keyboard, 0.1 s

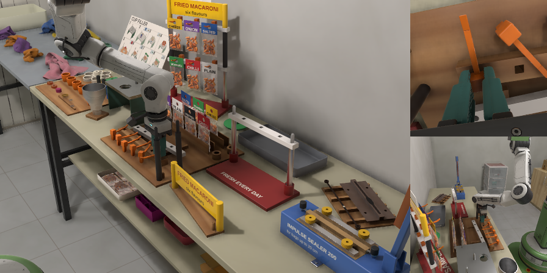R -169 831 1508, 0 100 0, -58 0 81, 16. Base. Camera 882, -1 46 89, 100 2 0

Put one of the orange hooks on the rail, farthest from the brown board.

> r16 x16
